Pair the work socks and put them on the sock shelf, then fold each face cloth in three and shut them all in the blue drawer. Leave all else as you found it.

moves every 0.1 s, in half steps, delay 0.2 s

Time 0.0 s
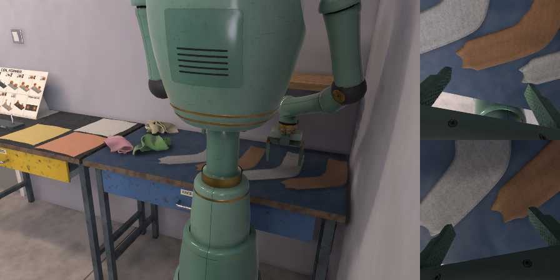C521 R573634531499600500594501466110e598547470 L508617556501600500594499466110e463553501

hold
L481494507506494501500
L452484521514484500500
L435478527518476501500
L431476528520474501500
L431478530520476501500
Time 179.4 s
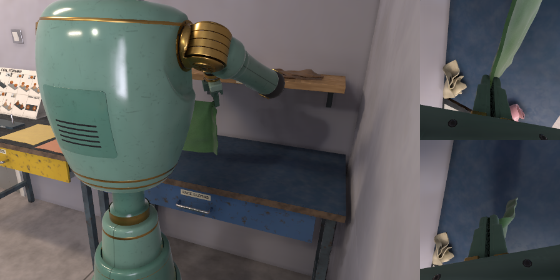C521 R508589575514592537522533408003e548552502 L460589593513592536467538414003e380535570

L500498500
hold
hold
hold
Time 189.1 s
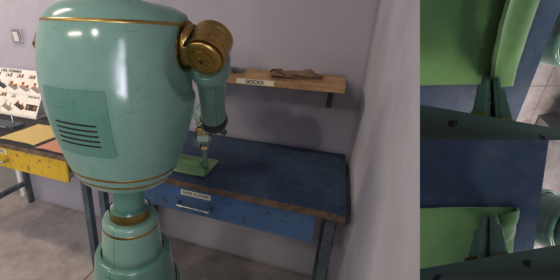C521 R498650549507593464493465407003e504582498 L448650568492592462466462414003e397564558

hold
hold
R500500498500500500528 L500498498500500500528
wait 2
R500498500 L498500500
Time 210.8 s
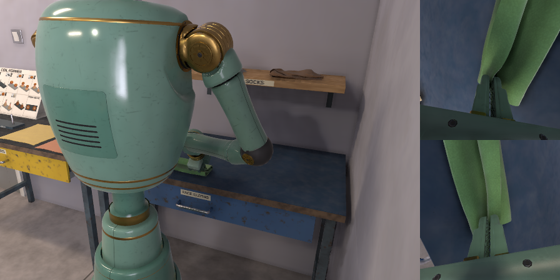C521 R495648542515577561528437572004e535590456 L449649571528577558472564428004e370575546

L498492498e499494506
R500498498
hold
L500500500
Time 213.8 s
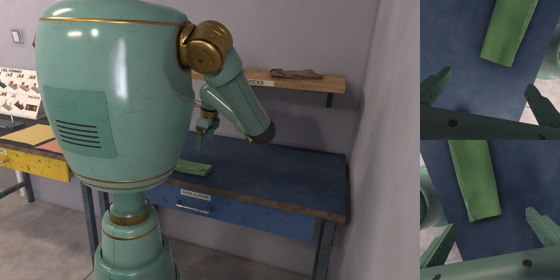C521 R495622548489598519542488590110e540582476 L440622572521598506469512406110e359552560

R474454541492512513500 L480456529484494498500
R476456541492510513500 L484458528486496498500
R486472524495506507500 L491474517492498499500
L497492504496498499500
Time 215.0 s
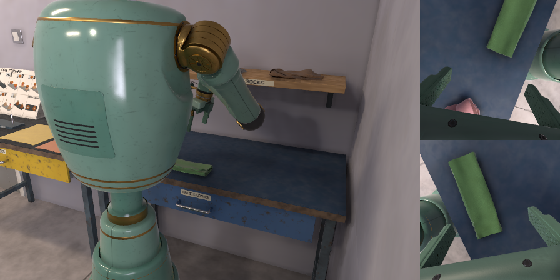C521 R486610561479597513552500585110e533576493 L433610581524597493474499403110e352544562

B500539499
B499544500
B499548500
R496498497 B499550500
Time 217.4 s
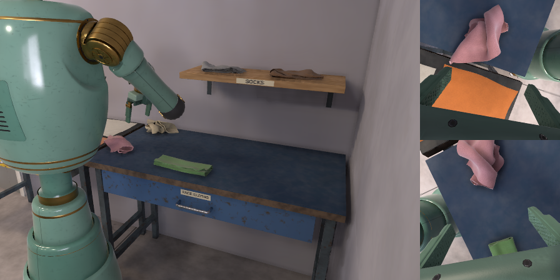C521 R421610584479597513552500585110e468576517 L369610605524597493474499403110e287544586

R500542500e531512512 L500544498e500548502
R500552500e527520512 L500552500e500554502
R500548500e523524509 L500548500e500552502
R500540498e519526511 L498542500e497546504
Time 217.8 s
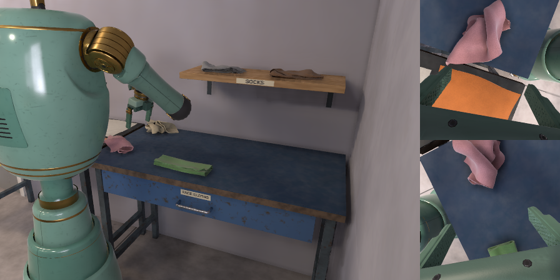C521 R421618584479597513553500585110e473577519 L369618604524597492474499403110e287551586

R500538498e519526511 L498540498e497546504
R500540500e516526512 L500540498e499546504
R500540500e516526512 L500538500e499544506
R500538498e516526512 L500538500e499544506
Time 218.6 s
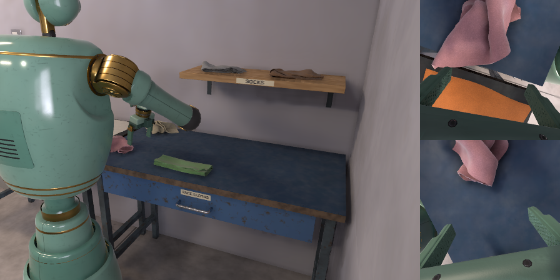C521 R421636584479597513553500585110e482588523 L369637605524597492474499403110e287572588

hold
hold
hold
hold
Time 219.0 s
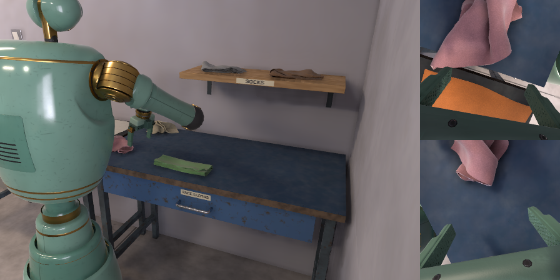C521 R421637584479597513553500585110e484588526 L369637604525597493474499403110e286575589

L499502522497508492460
L498504544494514485460
L496504554492516483460
L498502556493518481469
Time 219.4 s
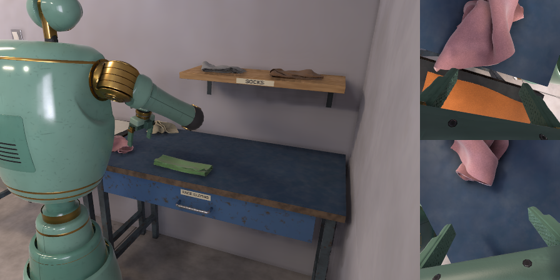C521 R421637584479597513553500585110e484588526 L369638608528595490470499405077e286576588

L498502554493516481500
L499504552494516483500
L499502552494516483500
L499502550492518483500
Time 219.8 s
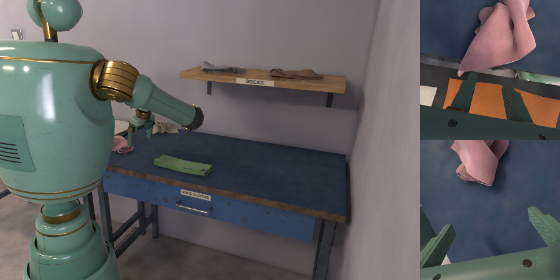C521 R421637584479597513553500585110e484588526 L368639619538591481459498409038e288577589

L502508541490520482500
L506516531490520482500
L506520527488520482500
L504518525488520482500
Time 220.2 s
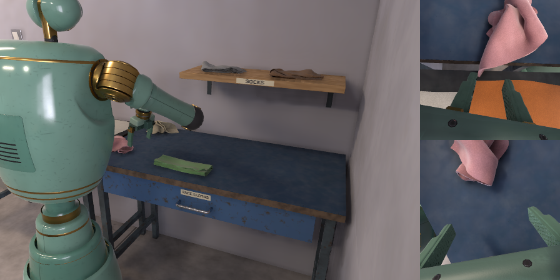C521 R421637584479597513553500585110e484588526 L369640630547582467445498417038e297580591

L502510514494512489500
hold
hold
hold
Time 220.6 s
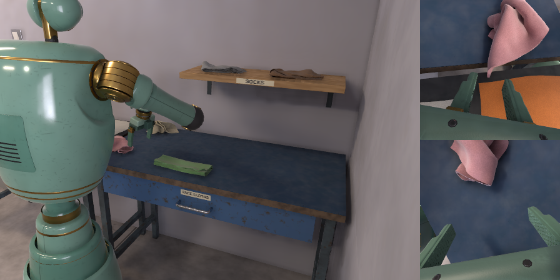C521 R421637584479597513552500585110e484589526 L370644634551574456435499424038e312582594

L509512491502500500503
L519522482
L521526479502500500495
L519524482
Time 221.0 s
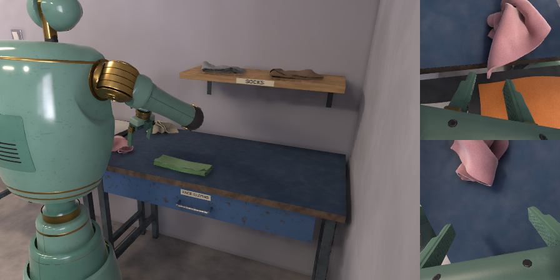C521 R421637584479597513553500585110e484588526 L371645633551574456435500424041e312583594

L514520486
L509516491
L509512493
L507512493
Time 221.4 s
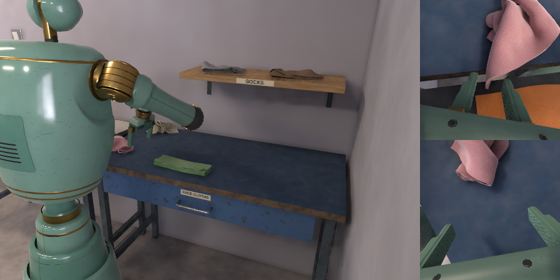C521 R421637584479597513552500585110e484589526 L375650630551575457435500424036e312586592

L505508495
hold
hold
hold
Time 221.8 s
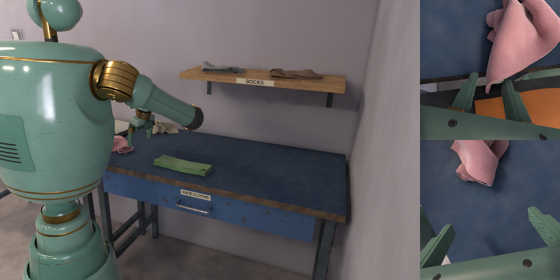C521 R421637584479597513552500585110e484589526 L376653629551575457435500424036e314588592

L498498500500500500496
hold
L500498500500500500496
L500500498500500500496
L500500498500500500496
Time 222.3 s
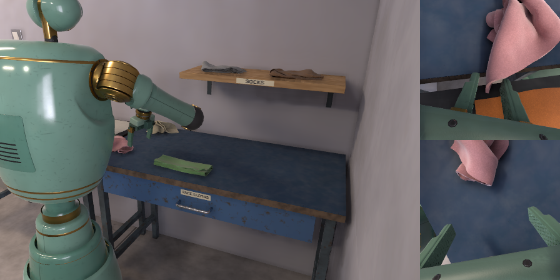C521 R421637584479597513552500585110e484589526 L376652629551575457435500424031e314587592

L500498500500500500496
L500498500500500500496
L500500498500500500496
L500500498500500500496
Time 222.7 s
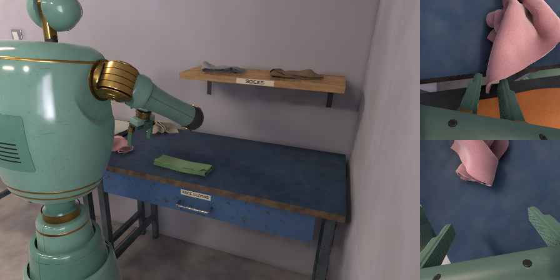C521 R421637584479597513552500585110e484589526 L376652629551575457435500424023e314587592

L500498500500500500496
L500498500500500500496
L500500500500500500496
L498500498500500500496
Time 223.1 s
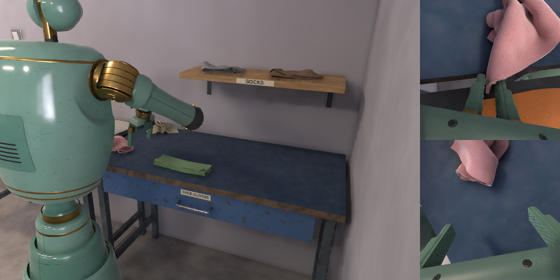C521 R421637584479597513552500585110e484589526 L376652629551575457435500424015e314587592

L498498498500500500497
L500498500500500500497
hold
L500500500500500500497
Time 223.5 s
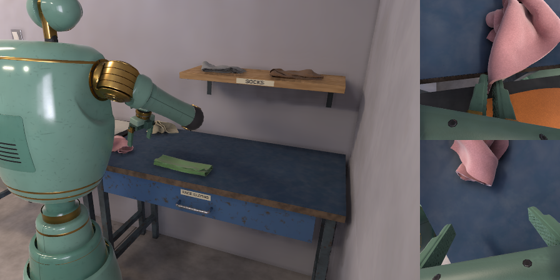C521 R421637584479597513552500585110e484589526 L376653629551575457435500424006e314588592

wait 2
L500498498
hold
L498500498500500500506
hold
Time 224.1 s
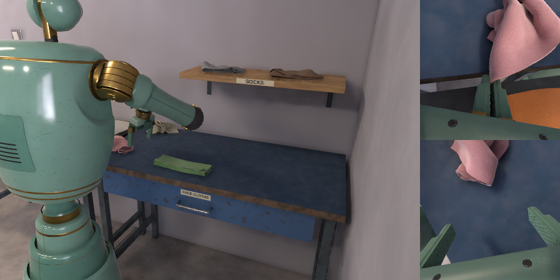C521 R421637584479597513552500585110e484589526 L376652629551575457435500424003e314587592

L500498500
hold
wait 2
R502498498503500505462 L501484496505496507500
R507498497505498509500 L503468492510494514500
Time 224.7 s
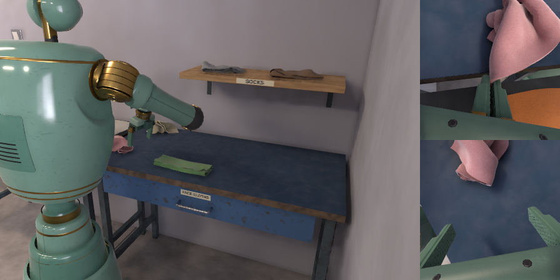C521 R421637584479597513552500585110e484589526 L376652629551575457435500424003e314588592

R509500495505498509500 L504460486510492514500
R508500497507498509500 L506460485510492514500
R506500499506498511500 L510462483512492518500e473468508
R506498499505498511500 L513462480513492520500
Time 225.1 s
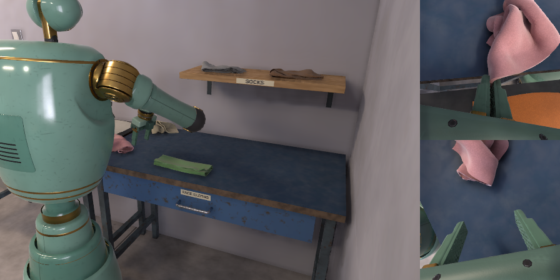C521 R422637584474595515552500586072e486590522 L377647627546581464439500421003e306585592

R508498497505498511500 L511462479513492522500
R507498495506498511500 L511464479513492522500
R508498497507498509500 L511462479513492522500
R507500497505498509500 L511460477513492522500
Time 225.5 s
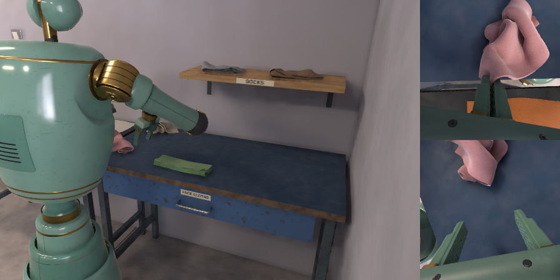C521 R424637583466592519550501586072e489591517 L379639623535590475444499417003e301578594

R506498499505498511500 L511458477513492522500
R508500499506498511500 L509460477511494524500
R508498499507498509500 L509460479511492524500
R508500497505498509500 L511458479513492522500
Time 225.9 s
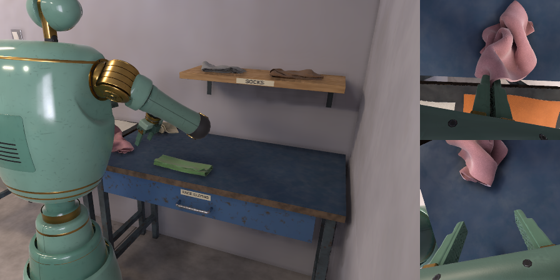C521 R426637583459588522549501587072e491592512 L381630619521597487450499414003e303571597

R507498497506498511500 L511462481513494522500
R507498497506498511500 L509466481511494524500
R509498495505498511500 L509466481509494523500
R509498495505498509500 L509464483509494523500
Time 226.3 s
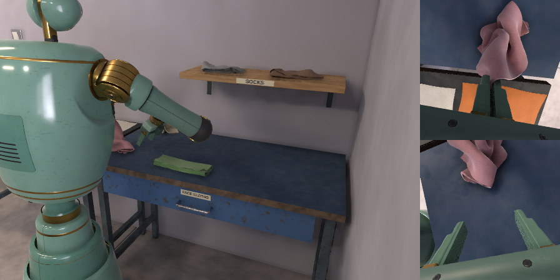C521 R427637583452584525547501588072e492593507 L383621614504600497455499411003e310562600

R507500497507498509500 L509464483509494523500
R507498497506498511500 L509466483509492522500
R508498497505498511500 L507466481509492522500
R508498497505498511500 L505464480509494523500
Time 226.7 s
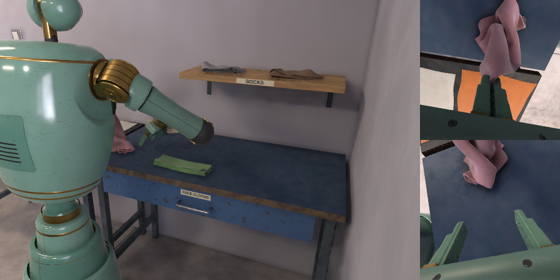C521 R429637582445579528546500589072e494594503 L385614611486599504459498409003e321552603

R507498497505498511500 L505464482509494523500
R507498497505498509500 L507466483509494522500
R504498499503498505500 L506478489506496513500
hold
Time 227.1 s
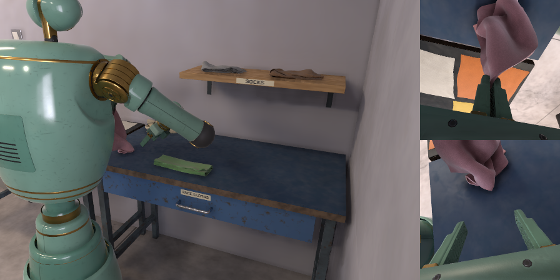C521 R431636582438573529544501590072e494595499 L386606607469595510464498407003e332541602

hold
hold
hold
hold
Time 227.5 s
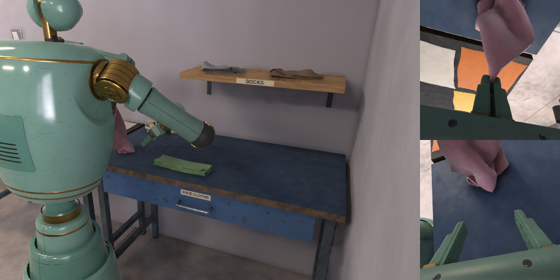C521 R432636582437571530543501590072e494595498 L387603606464592512466499406003e337537600

hold
R498496500 L498496498
R498484500502500500500e500486500 L500484498e503468492
R500468500e498466498 L500468498e506442485
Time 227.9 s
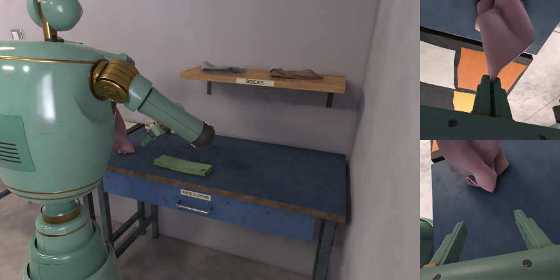C521 R432636581437571530543501590072e494595498 L387603605464592512466499406003e337537600

R500456498e496452497 L501454496e505434482
R498448498e498448500 L498446498e503434482
R498446500e500450500 L498446500e500438484
R500456500e498456500 L500456500e502448486
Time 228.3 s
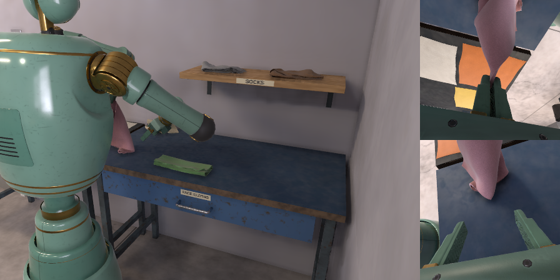C521 R432630582437571531543500590072e494589498 L387597605464592512466499406003e338527598

R500464500e494460497 L500464500e502458488
R500462500e494460497 L500462498e501458490
R498460498e496458497 L500458498e501454490
R498462498e496458497 L500460500e501456490
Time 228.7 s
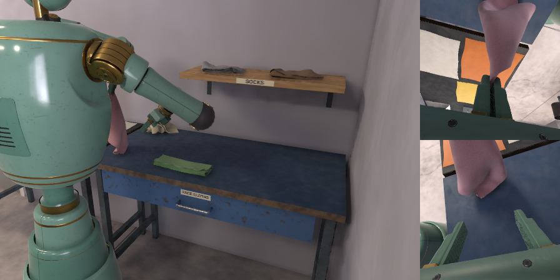C521 R431619582437571531543500590072e494578498 L387586605464592512466499406003e338515595

R500460500e494460499 L500462500e501458490
R500464500e494462499 L500466500e501460492
R500474500e492464499 L500474500e503466494
R500488498e494480499 L500488500e503482496
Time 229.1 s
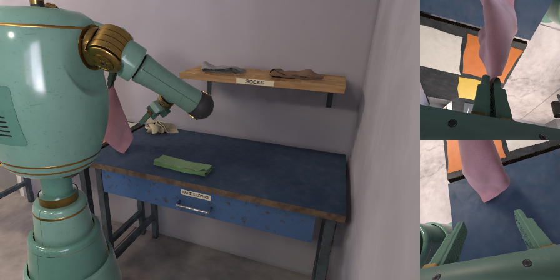C521 R431611582437571530543500590072e493569498 L387578605464592512466499406003e339505592

hold
R500500500
hold
hold
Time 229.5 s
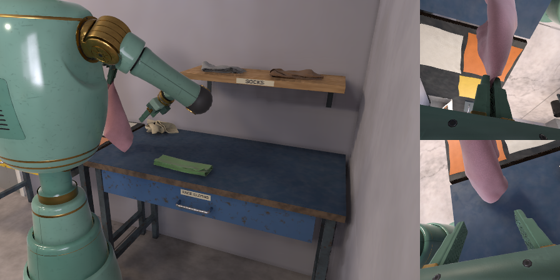C521 R431608581436571530543500590072e492565497 L387575605464592512466499406003e339501591

hold
hold
hold
hold
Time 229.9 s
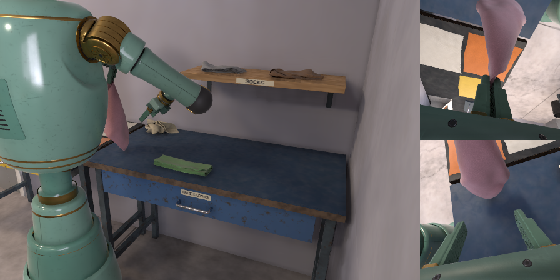C521 R431608582437571530543500590072e492565497 L387575605464592512466499406003e339501591

hold
hold
hold
hold
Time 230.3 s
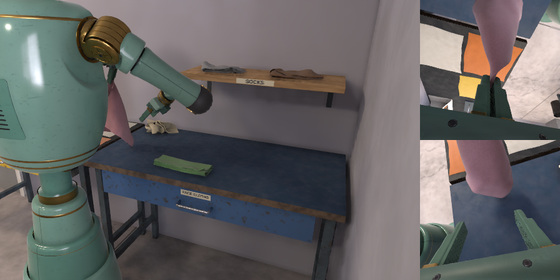C521 R431608582437571531543500590072e492565497 L387575605464592512466499406003e339501591

hold
hold
hold
hold
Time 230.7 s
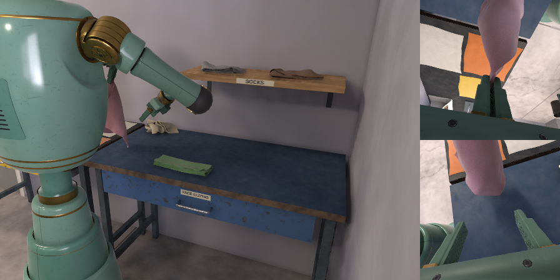C521 R431608582437571531543500590072e492564497 L387575605464592512466499406003e339501591

hold
hold
hold
hold
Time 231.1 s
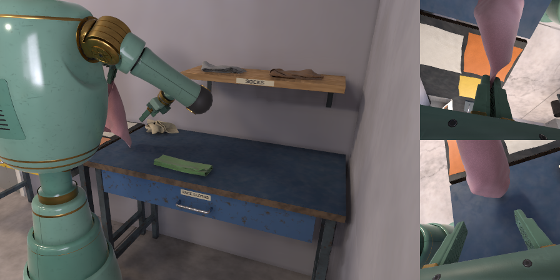C521 R431608582437571531543500590072e492564497 L387575605464592512466499406003e339501591

hold
hold
hold
hold
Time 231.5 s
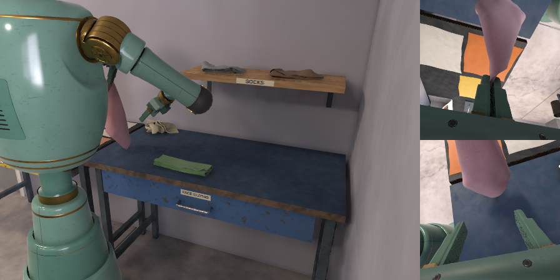C521 R431608582437571531543500590072e492564497 L387575605464592512466499406003e339501591

hold
hold
hold
hold
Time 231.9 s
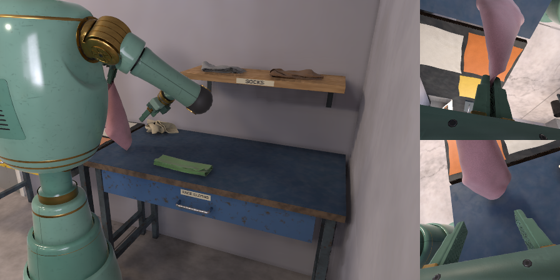C521 R431608582437571531543500590072e492564497 L387575605464592512466499406003e339501591

hold
hold
hold
hold
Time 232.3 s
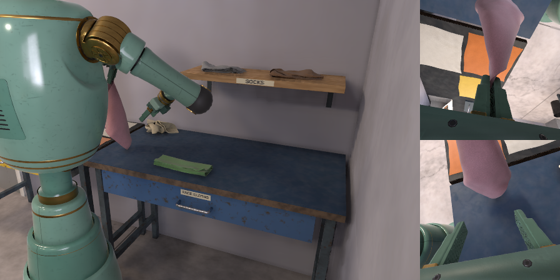C521 R431608582437571531543500590072e492564497 L387575605464592512466499406003e339501591

hold
hold
hold
hold
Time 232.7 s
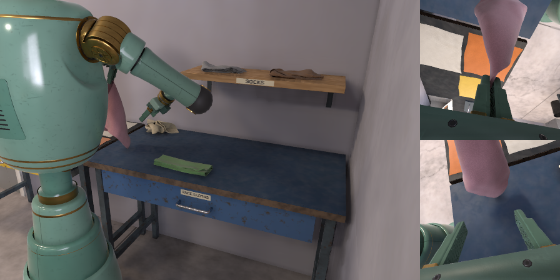C521 R431608582437571531543500590072e492564497 L387575605464592512466499406003e339501591

hold
hold
hold
hold
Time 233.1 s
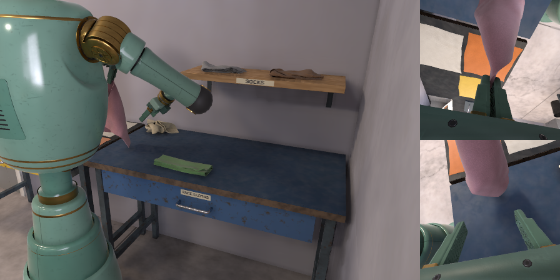C521 R431608582437571531543500590072e492564497 L387575605464592512466499406003e339501591

hold
hold
hold
hold
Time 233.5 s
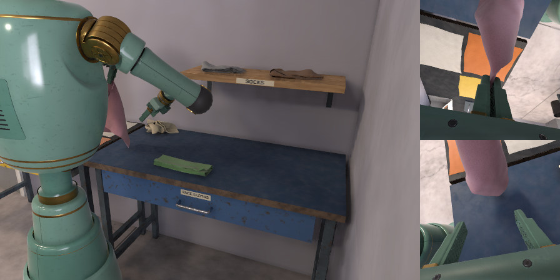C521 R431608582437571531543500590072e492564497 L387575605464592512466499406003e339501591

hold
hold
hold
hold
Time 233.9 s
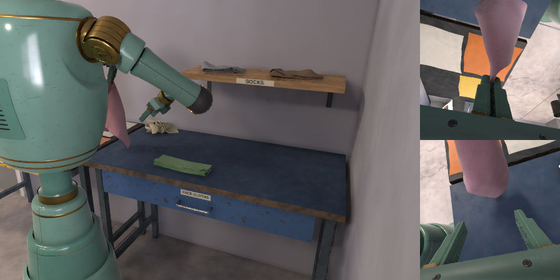C521 R431608582437571531543500590072e492564497 L387575605464592512466499406003e339501591

hold
hold
hold
hold
